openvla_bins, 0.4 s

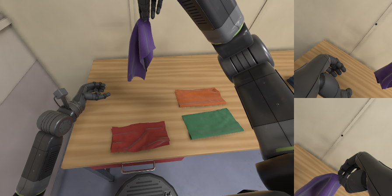R -8 -252 391, -4 36 93, -10 -93 36, 0, tips 15 46 121, 22 58 125, 4 57 125, -12 53 121, -28 54 109. L -188 -35 556, 78 -18 60, 55 64 -53, 43, tips 15 -18 124, 21 -76 126, 4 -76 125, -12 -77 122, -28 -78 110. Base. Head -6 49. Camera 1389, 0 -64 -77

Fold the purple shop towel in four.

128 128 128 128 128 128 0 128 128 128 128 128 128 128 128 128 128 128 128 128 128 128 128 128 128 128 128 128 116 128 128 128 128 128 128 128 128 128 128 128 128 128 128 128 128 128 128 128 128
